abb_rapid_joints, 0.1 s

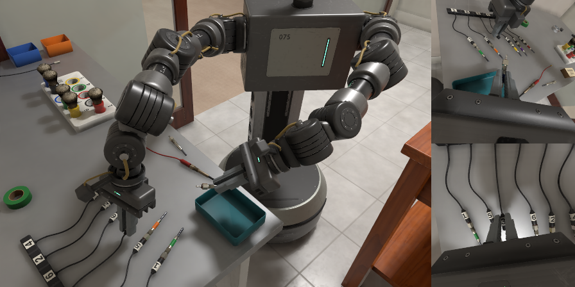R joints 109 25 -126 31 -79 24 132, 703 -484 42, 21 -13 -97, -58 -81 -2, 10. L joints 104 -20 -129 36 7 42 -48, 638 -284 97, 3 -84 -54, -98 -14 17, 7. Torso joints 498. Camera 1113 -308 645, -74 2 -67, 3 100 0
T_ROB_R: MoveAbsJ [109.4,24.6,-126.1,30.7,-79.2,24.3,131.9], vmax, fine, tool0;
T_ROB_R: g_MoveTo 10.0;
T_ROB_L: MoveAbsJ [104.1,-20.5,-128.7,36.2,7.5,42.2,-48.4], vmax, fine, tool0;
T_ROB_L: g_MoveTo 6.9;
Set_torso [498.0];

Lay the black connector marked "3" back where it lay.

T_ROB_R: MoveAbsJ [109.3,23.6,-132.0,31.7,-77.7,30.7,134.0], vmax, fine, tool0;
T_ROB_R: g_MoveTo 0.0;
T_ROB_L: MoveAbsJ [104.2,-20.5,-128.7,36.3,7.4,42.1,-48.3], vmax, fine, tool0;
T_ROB_L: g_MoveTo 0.4;
